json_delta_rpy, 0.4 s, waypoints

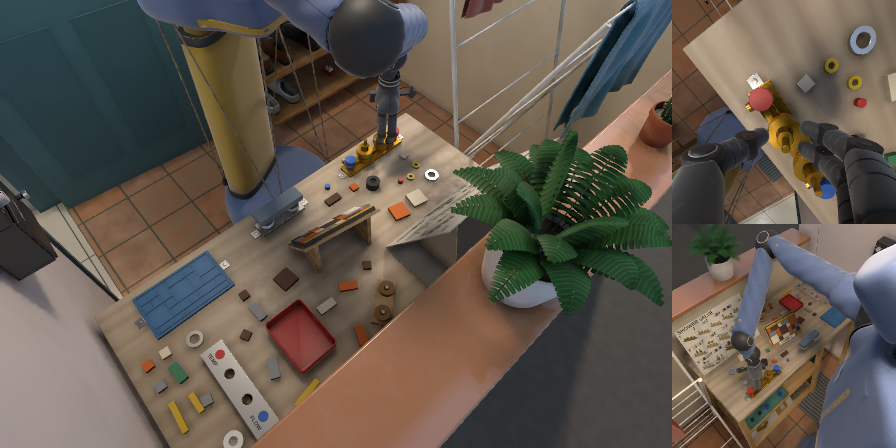R 517 -169 81, 1 -3 -100, 43 -90 3, 38, tips 0 -31 177, 15 30 178, -15 30 178. Base. Camera 722 -1112 1009, -19 51 -84, 93 36 1

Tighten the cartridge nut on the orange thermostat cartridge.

{"arm": {"position": {"x": -0.7, "y": -0.1, "z": -0.2}, "rotation": {"roll": 0.1, "pitch": 0.0, "yaw": 44.2}, "thumb": {"thumb_x": 0.0, "thumb_y": 0.3, "thumb_z": -0.7}, "index": {"index_x": 0.0, "index_y": 0.3, "index_z": 0.5}, "middle": {"middle_x": 0.0, "middle_y": 0.0, "middle_z": 0.3}}}
